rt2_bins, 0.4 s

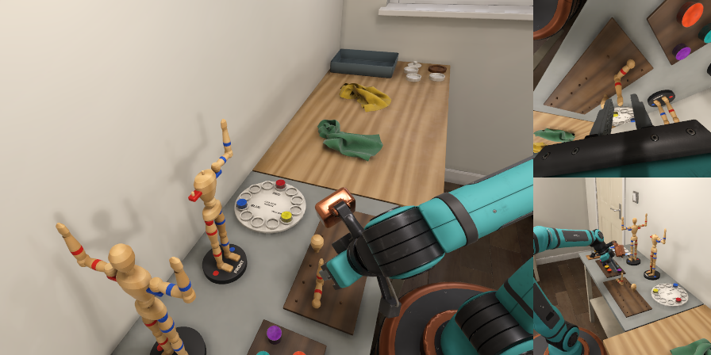R 422 180 123, 46 -22 -86, 44 90 1, 31. Camera 324 562 679, 41 -66 -63, -88 -48 -7

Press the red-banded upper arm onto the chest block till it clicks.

0 136 145 108 138 145 41 184
